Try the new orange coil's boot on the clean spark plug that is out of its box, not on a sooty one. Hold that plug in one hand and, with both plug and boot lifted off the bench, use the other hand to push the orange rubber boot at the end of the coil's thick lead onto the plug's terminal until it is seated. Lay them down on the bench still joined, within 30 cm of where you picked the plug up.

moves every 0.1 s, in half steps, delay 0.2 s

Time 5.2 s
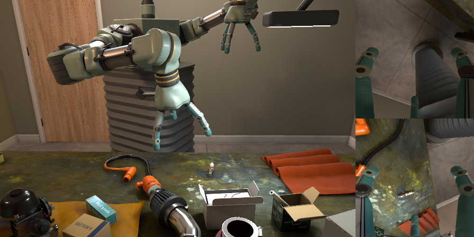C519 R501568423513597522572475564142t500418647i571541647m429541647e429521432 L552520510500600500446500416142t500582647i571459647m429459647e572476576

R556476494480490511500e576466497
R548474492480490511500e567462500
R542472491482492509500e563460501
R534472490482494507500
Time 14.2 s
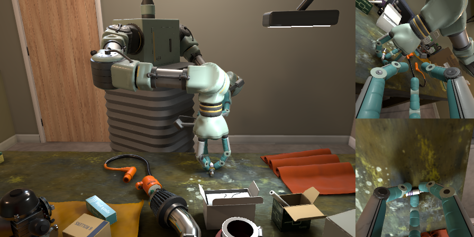C519 R520592418501600500568499573015t500486647i514508647m486508647e450526434 L520562449454517413480402491029t500523647i520489646m480489646e546571568

Rt500505497i492496496m509495495
Rt500510494i485492491m518491490
Rt500515492i480489486m522488486
R498492502t500511494i484492490m518490489
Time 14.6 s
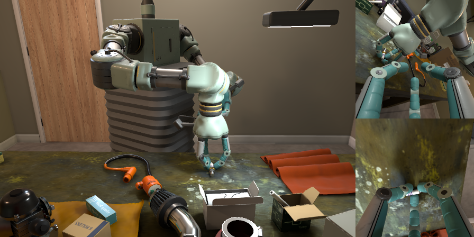C519 R520592418501600500568499573011t500489646i512506647m486507647e450526434 L520562449455517413480402491029t500523647i520489646m480489646e546571568

R497482504t500511494i484494490m520489487
R497464504i488498494m521487486
R499442504i488499494
R493430505502492498500m521486485 L498498502
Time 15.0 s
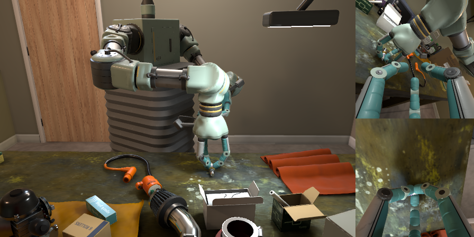C519 R519591418501600500568499573004t500492644i507501643m487508646e450525434 L520562448454517413480402491029t500523647i520489646m480489646e546571568

R484426507505478495500 L496498497
R470434509512458492500i488500494m521485485 L492500488
R459446513517438487500 L487502481
R449454513520424481500 L486502477
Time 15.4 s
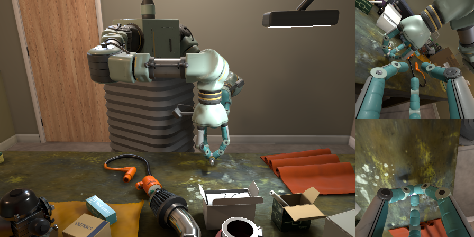C519 R519582419501600501565498576004t500492644i507501643m487507646e449521433 L520562448454517413480402491029t500523647i520489646m480489646e546571568

R444460516521418475500i488501495m520485486 L486504477
R444460516519416473500 L484502477
R444462518518416469500 L486504477
R444462518516416466500i488502495 L484504475500502500500
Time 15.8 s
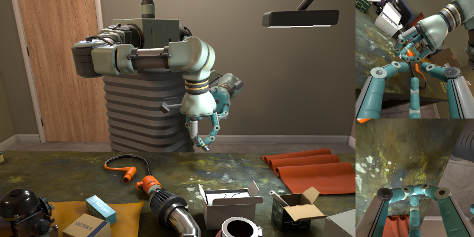C519 R511574421509599515527483595004t500492644i507502643m487507646e436517432 L518563444454517413480402491029t500523647i520489646m480489646e543570564

R444464518515418464500 L486504475
R449466515512426466500t500510494i487494491m521489487 L483504471
R459472513510440469500 L480504466
R472478511506458477500 L478506464
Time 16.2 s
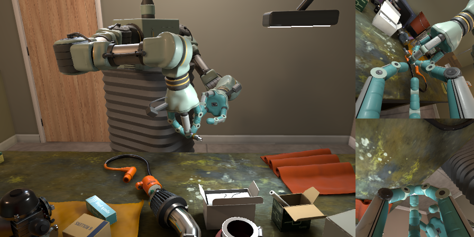C519 R503569423516595528484475595004t500492644i507503643m486507647e428515432 L516564440454517413480402491029t500523647i520489646m480489646e541569561

R484486507504476487500 L477506461
L481504468
R497496504 L487500479
L494498491
